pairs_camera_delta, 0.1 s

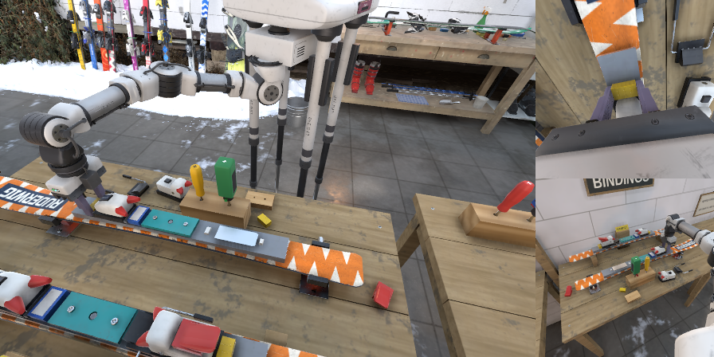R -452 68 648, -4 74 67, 22 -65 73, 39. Base. Camera 604, 3 -74 -67

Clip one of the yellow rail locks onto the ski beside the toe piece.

position x=+0 y=-1 z=-1 rotation rx=+0.5 ry=-0.4 rz=-0.2 grip=+13 | base forward=+0 left=+0 turn_left=+0.0
